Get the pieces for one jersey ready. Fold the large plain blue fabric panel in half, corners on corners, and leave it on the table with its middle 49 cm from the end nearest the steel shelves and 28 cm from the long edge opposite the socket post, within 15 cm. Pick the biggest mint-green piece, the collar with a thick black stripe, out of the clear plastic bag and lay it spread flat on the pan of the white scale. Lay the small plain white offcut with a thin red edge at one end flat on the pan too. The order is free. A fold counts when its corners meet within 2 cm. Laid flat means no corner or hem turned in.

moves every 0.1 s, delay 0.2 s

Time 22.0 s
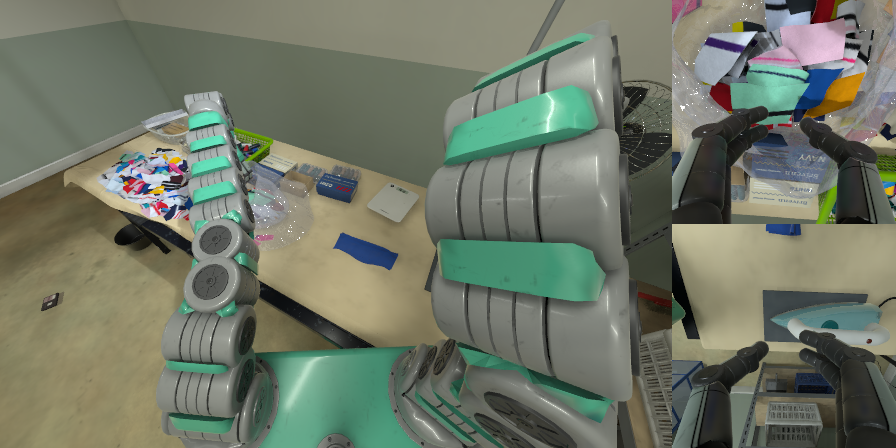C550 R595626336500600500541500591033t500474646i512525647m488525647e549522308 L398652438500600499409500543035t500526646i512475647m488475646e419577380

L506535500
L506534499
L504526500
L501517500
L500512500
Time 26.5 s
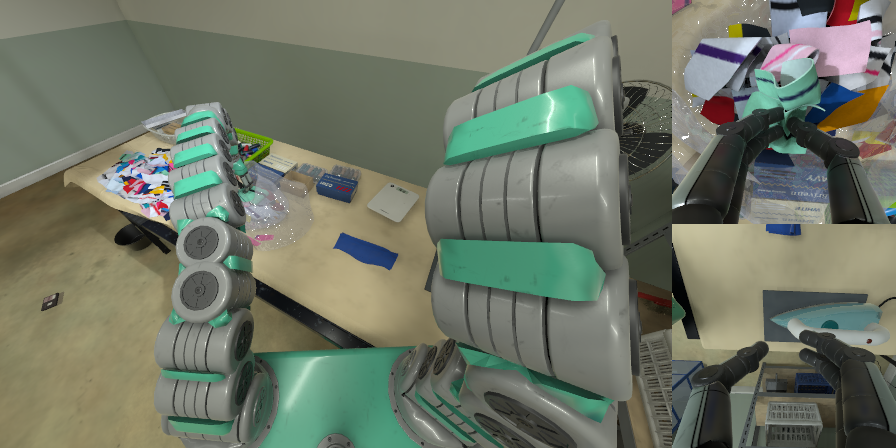C550 R595626336500600500541500591033t500474646i512525647m488525647e549522308 L399658433500600501409499542000t500511646i512494647m488494647e418571375

L497443496500500500500
L499441499e506479495
L500442500501500500500e507483497
L500444501e503483498
L499461501e499487500
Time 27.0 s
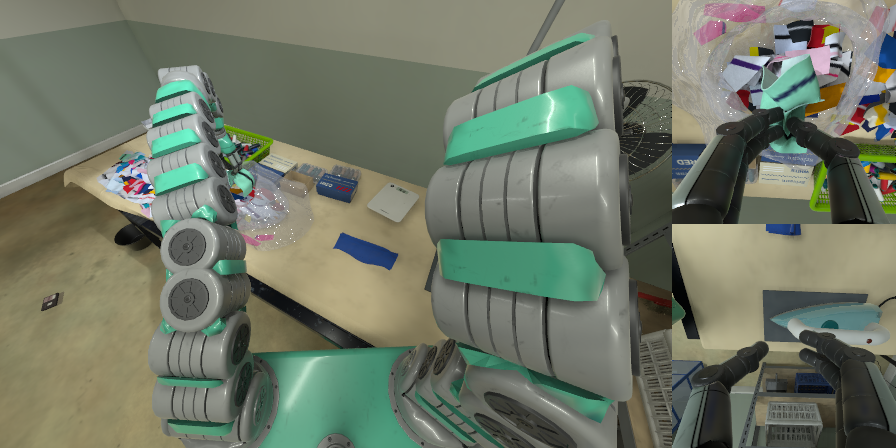C550 R595626336500600500541500591033t500474646i512525647m488525647e549522308 L398631430499600503410498543000t500511646i512494647m488494647e418555368

L500481501
L501496501
L500499500
R500500500
hold
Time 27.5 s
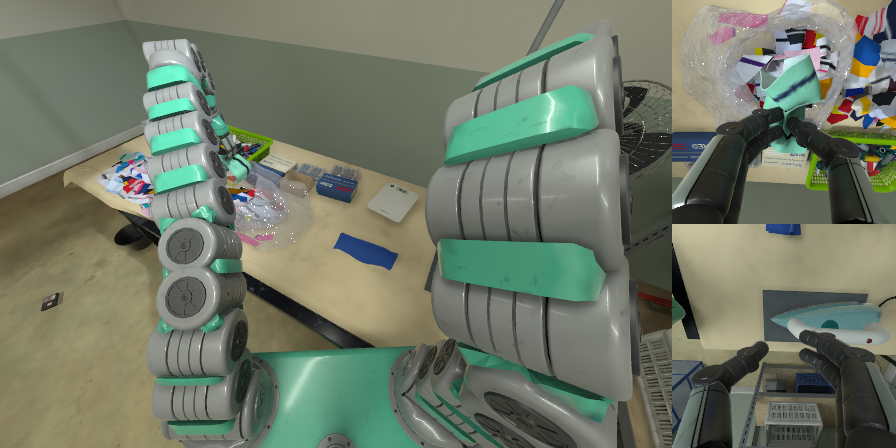C550 R595626336500600500541500591033t500474646i512525647m488525647e549522308 L398617430499600504409498542000t500511646i512494647m488494647e418550368

hold
hold
hold
hold
hold
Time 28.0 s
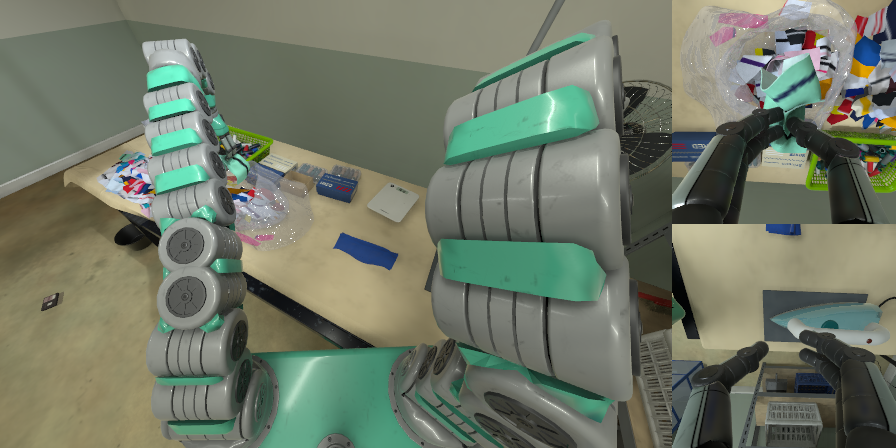C550 R595626336500600500541500591033t500474646i512525647m488525647e549522308 L398617430499600504409498542000t500511646i512494647m488494647e418550368

hold
hold
hold
hold
hold
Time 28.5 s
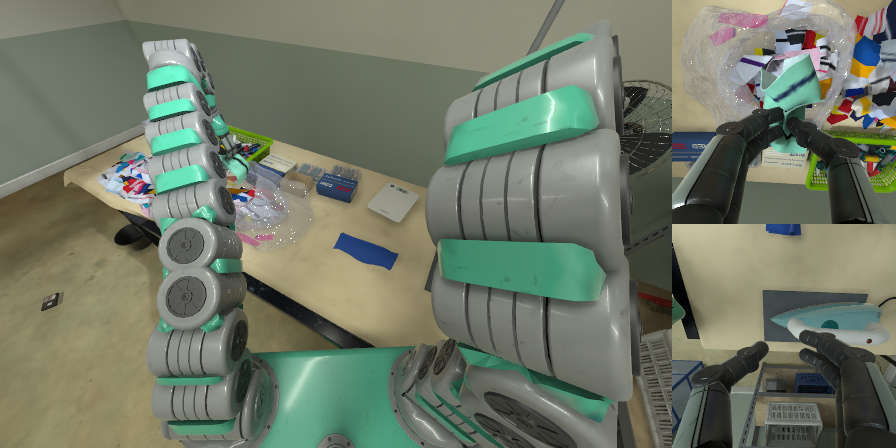C550 R595626336500600500541500591033t500474646i512525647m488525647e549522308 L398617430499600504409498542000t500511646i512494647m488494647e418550368

hold
hold
hold
hold
hold
